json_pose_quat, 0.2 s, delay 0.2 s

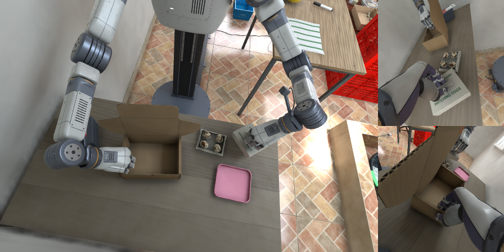R 643 -123 871, -14 -3 -99, -23 97 0, 4, tips 15 34 125, 22 53 126, 4 53 125, -13 54 120, -27 51 109. L 476 323 888, -12 -7 -99, -52 85 0, 8, tips 16 -33 125, 20 -56 127, 3 -55 125, -12 -54 122, -28 -51 109. Base. Camera 819 74 1583, -44 1 -90, -16 98 9
{"right": {"position": [0.643, -0.123, 0.871], "rotation": [0.069, 0.118, -0.991, 0.007], "gripper": 0.004, "thumb": [0.015, 0.034, 0.125], "index": [0.022, 0.053, 0.126], "middle": [0.004, 0.053, 0.125], "ring": [-0.013, 0.054, 0.120], "little": [-0.027, 0.051, 0.109]}, "left": {"position": [0.476, 0.323, 0.888], "rotation": [0.068, 0.270, -0.960, 0.020], "gripper": 0.008, "thumb": [0.016, -0.033, 0.125], "index": [0.020, -0.056, 0.127], "middle": [0.003, -0.055, 0.125], "ring": [-0.012, -0.054, 0.122], "little": [-0.028, -0.051, 0.109]}, "base": [0.000, 0.000, 0.000]}

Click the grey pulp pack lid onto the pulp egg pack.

{"right": {"rotation": [0.068, 0.117, -0.991, 0.007], "gripper": 0.000, "thumb": [0.019, 0.056, 0.117], "index": [0.020, 0.037, 0.119], "middle": [0.004, 0.049, 0.123], "little": [-0.026, 0.049, 0.108]}, "left": {"position": [0.487, 0.263, 0.895], "rotation": [0.066, 0.455, -0.888, 0.031], "gripper": 0.000, "thumb": [0.017, -0.055, 0.117], "index": [0.020, -0.040, 0.121], "middle": [0.004, -0.050, 0.123], "ring": [-0.013, -0.052, 0.121]}}
